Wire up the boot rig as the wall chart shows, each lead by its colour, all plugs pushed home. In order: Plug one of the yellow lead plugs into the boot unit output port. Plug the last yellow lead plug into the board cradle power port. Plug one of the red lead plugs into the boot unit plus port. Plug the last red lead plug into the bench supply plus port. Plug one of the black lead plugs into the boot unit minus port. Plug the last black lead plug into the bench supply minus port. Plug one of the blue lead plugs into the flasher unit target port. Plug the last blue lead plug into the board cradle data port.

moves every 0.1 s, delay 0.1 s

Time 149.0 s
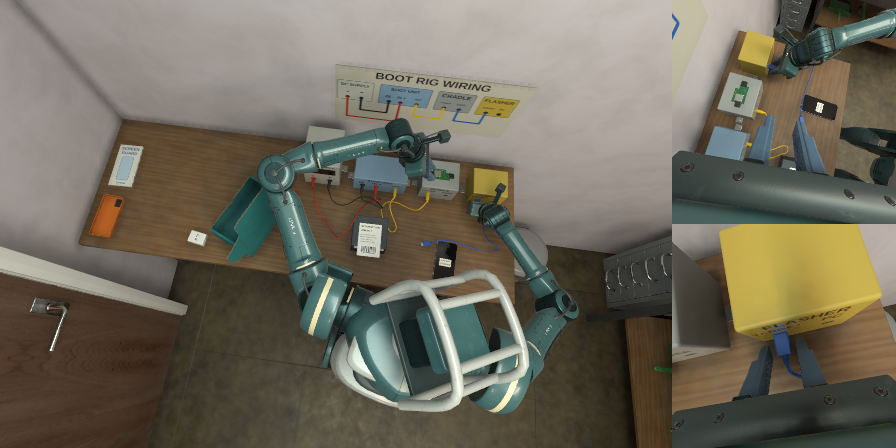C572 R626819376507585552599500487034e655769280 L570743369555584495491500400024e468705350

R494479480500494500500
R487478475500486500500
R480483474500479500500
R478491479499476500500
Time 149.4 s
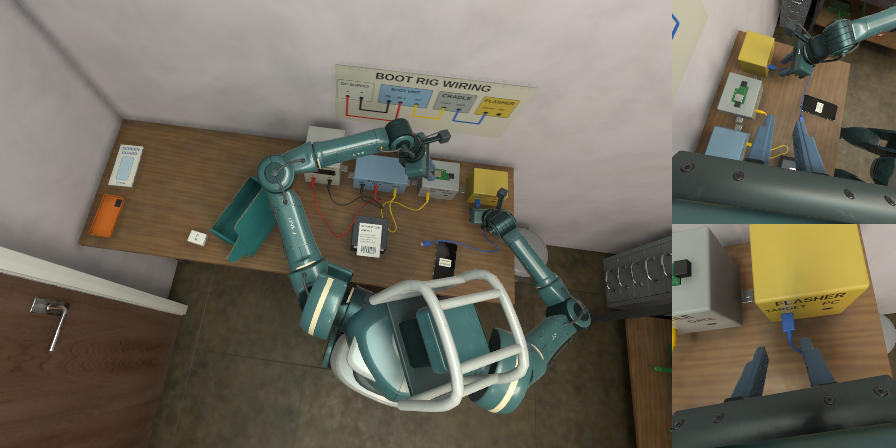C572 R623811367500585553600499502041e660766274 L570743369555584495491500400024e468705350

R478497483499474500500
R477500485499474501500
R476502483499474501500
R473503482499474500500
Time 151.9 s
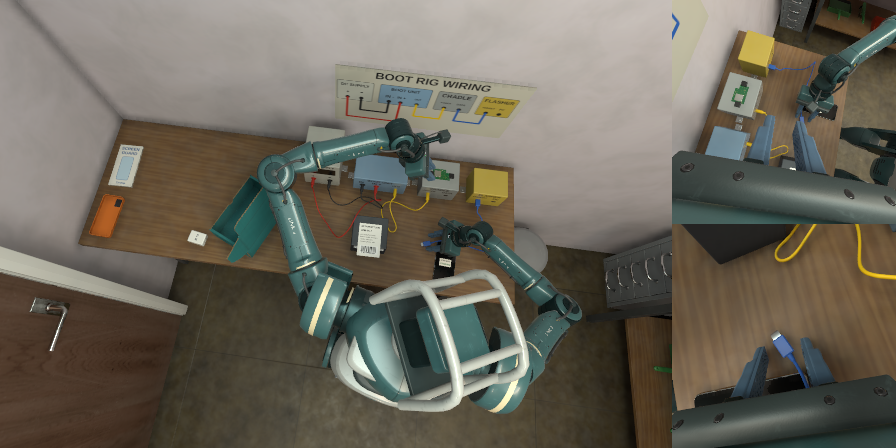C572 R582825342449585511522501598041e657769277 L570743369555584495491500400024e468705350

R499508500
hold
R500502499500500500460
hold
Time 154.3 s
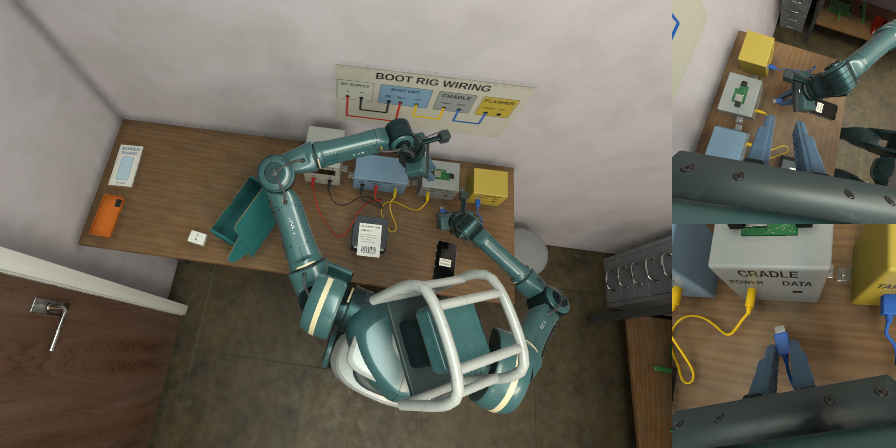C572 R594815366493586551599501513016e651772283 L570743369555584496491500400024e468705350

R506509517500522500500
R503506509500513500500
hold
R501500500
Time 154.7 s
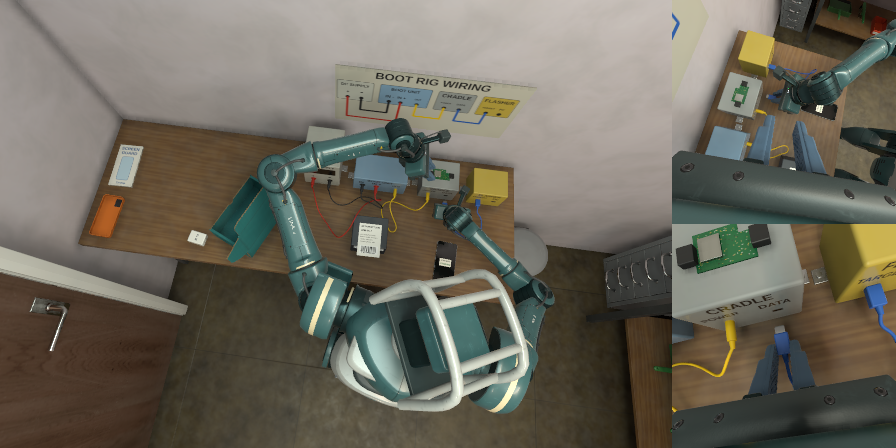C572 R597818372507586550599501486016e643774288 L570743369555584495491500400024e468705350

hold
R501500502
R502500506501500499500
R502501510
R501501511
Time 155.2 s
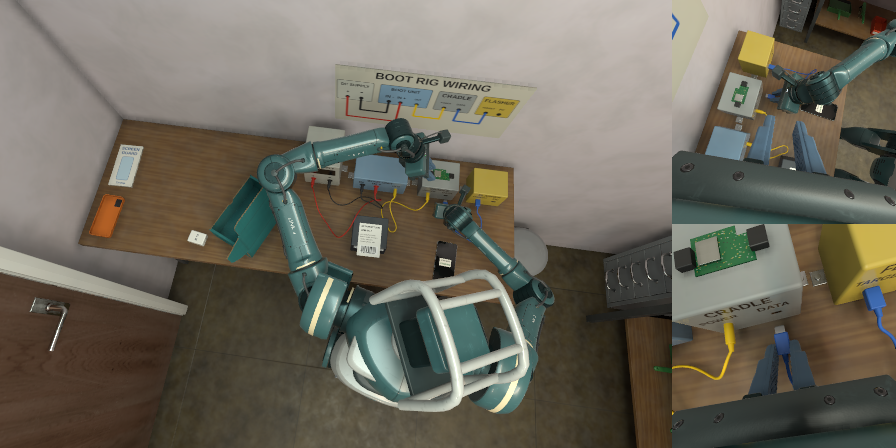C572 R597818373507586551599500486016e643774289 L570743369555584495491500400024e468705350

R501500509
R501500506
R501500505
R501500505
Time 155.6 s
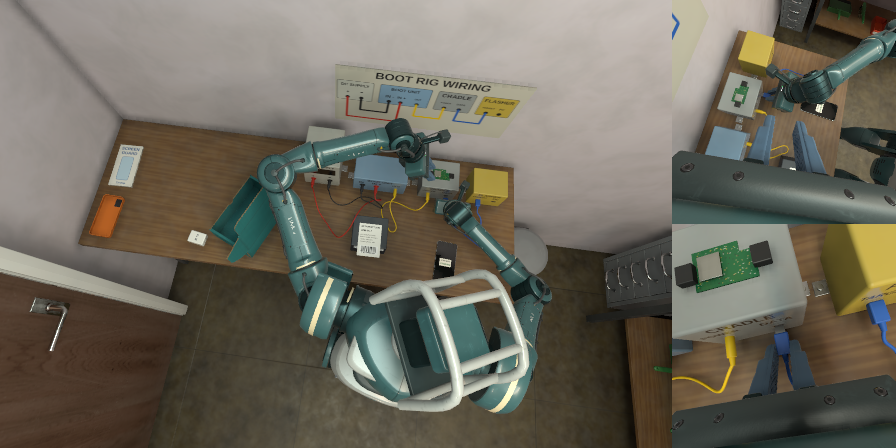C572 R598818377507586551599500486016e641774291 L570743369555584495491500400024e468705350

R501500506
hold
hold
R501500504
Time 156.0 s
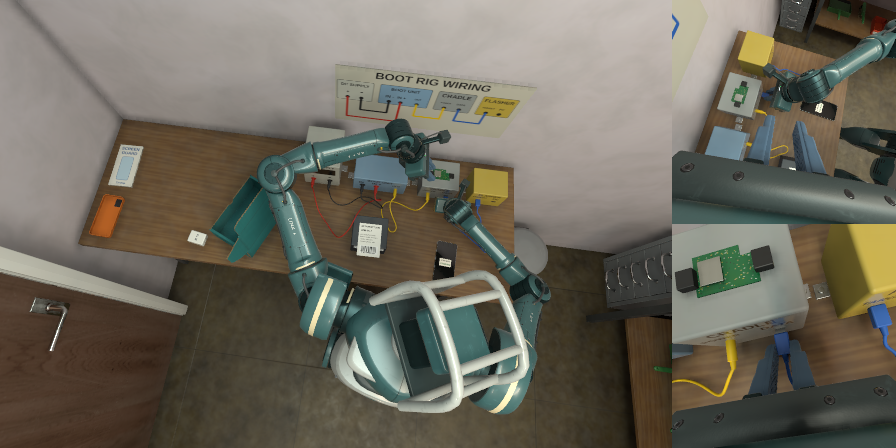C572 R598818378507586551599500486016e640773291 L570743369555584496491500400024e468705350

R501500507
R502499510
R503499511
R503499512
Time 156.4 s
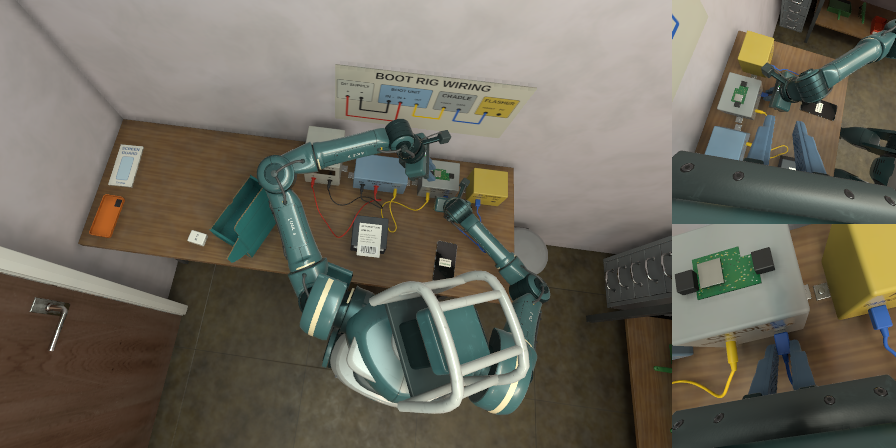C572 R598818379507586550599500486016e640773292 L570743368555584496491500400024e468705350

hold
L500501502
R502499506
R501499503
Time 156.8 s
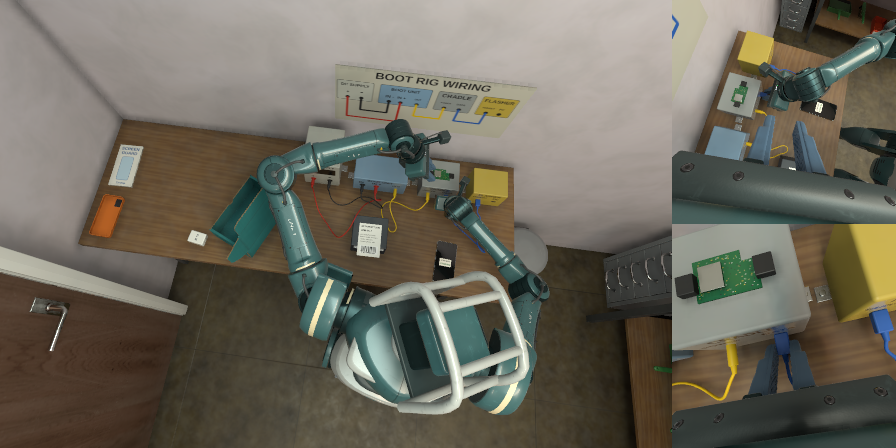C572 R598818380507587549599500487016e639772293 L569742368555584496491500400024e468705350

R501499501
R500499499
R500499498
R500499498500500500500
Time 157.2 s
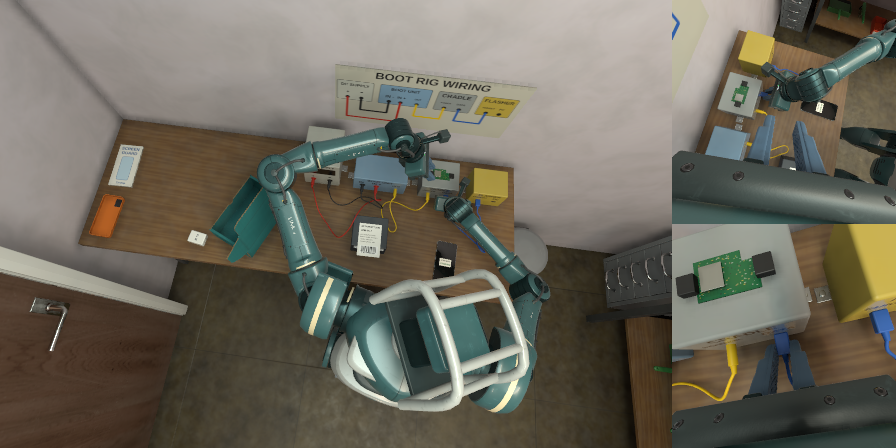C572 R598818380507586551599500487016e640773292 L569743369555584495491500400024e467705350

hold
hold
R500500499500500500500
hold
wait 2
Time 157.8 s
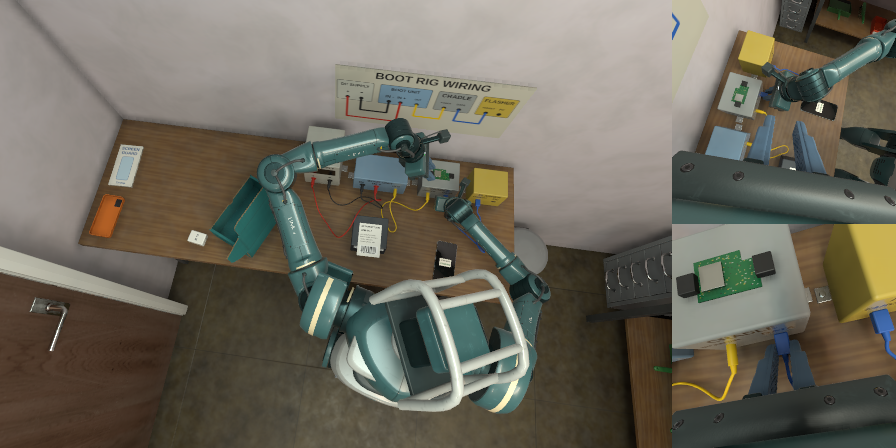C572 R598818380507586551599500487016e640773292 L569743369555584495491500400024e467705350

R500500500500500500500
hold
hold
hold
R500500500500500500514
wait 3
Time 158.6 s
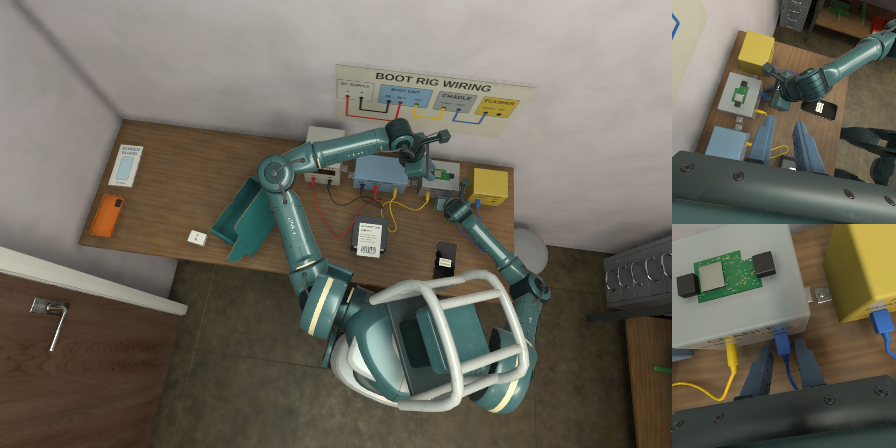C572 R598818380507586551599500487030e640773292 L569743369555584495491500400024e467705350

R500497497
R498488488
R497478478
R496473470
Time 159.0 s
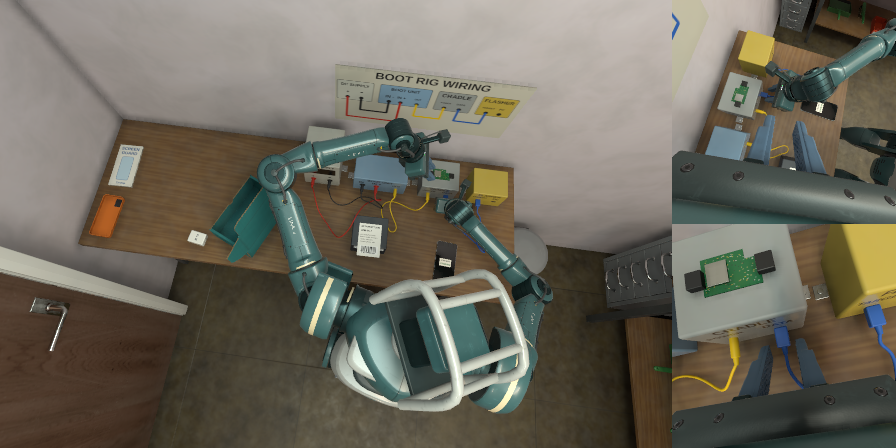C572 R597814376507585551599500487030e642773291 L570743369555584495491500400024e467705350

R494472464500500499514
R494474462
R494477461501501500500
R495481463
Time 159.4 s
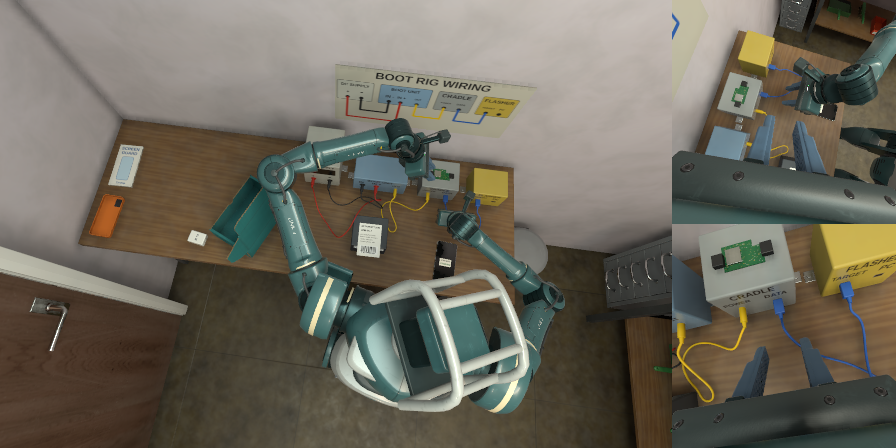C572 R595803361507585552599500487043e648771286 L569743369555584495491500400024e467705350

R495484467500500500500
R496487472
R497491477
R498495487
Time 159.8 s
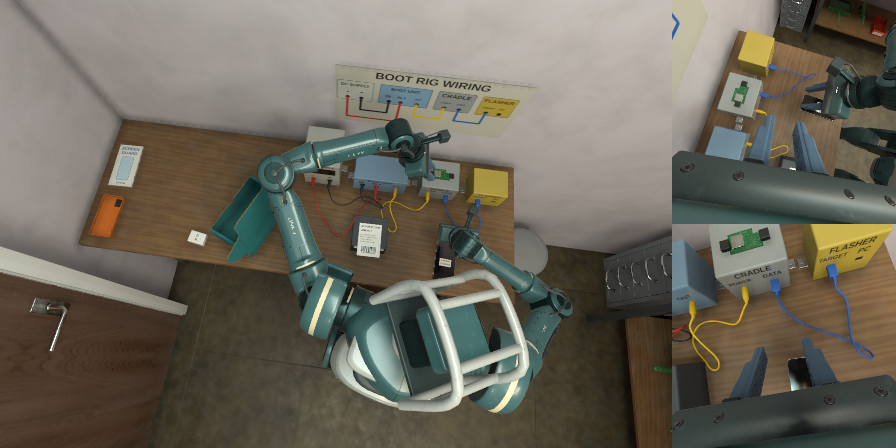C572 R594796347507585553599500487044e652771282 L569743369555584495491500400024e467705350

hold
hold
hold
hold
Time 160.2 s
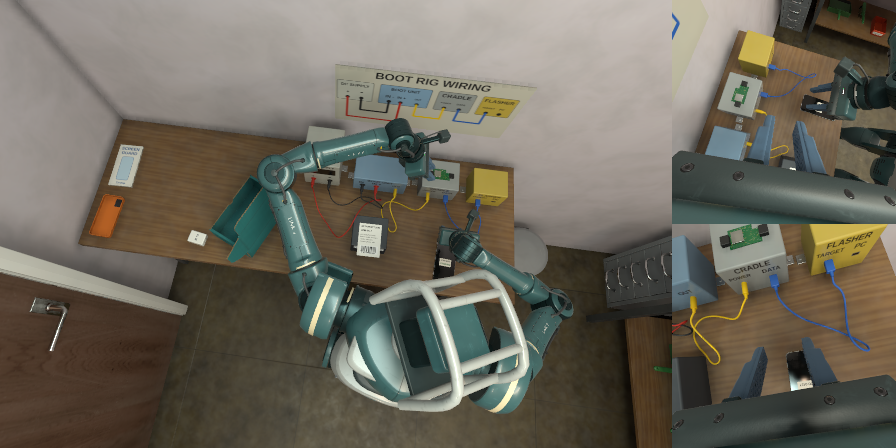C572 R593795345507585552599500487044e653771281 L569743369555584495491500400024e467705350

hold
hold
hold
hold
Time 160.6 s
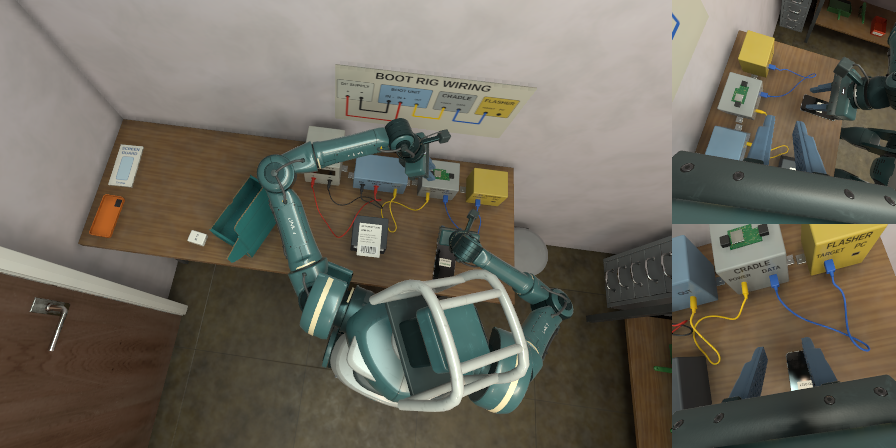C572 R593795345507585552599500487044e653771281 L569743369555584495491500400024e467705350

hold
hold
hold
hold
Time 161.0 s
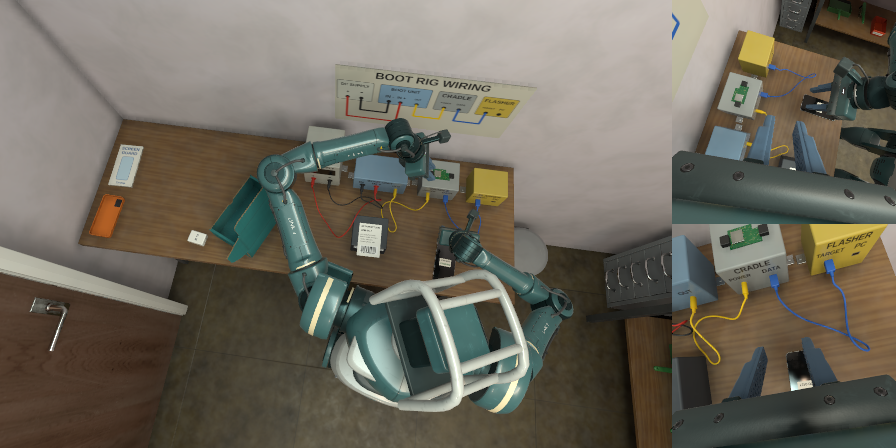C572 R593795345507585552599500487044e653771281 L570743369555584495491500400024e467705350

done
